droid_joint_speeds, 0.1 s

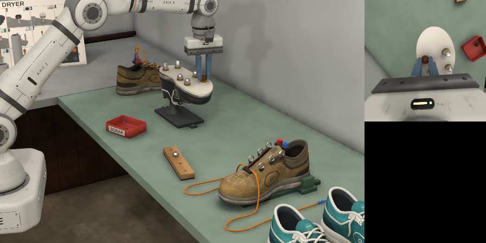R joints -22 41 59 0 80 -74, 671 249 179, 0 0 -100, -99 -11 0, 16. Torso joints 338. Camera 371 -1527 777, 12 91 -39, 99 -14 -1

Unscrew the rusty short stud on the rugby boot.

[0.00, 0.00, 0.00, -0.01, 0.00, -2.09, 1.00, 0.000]
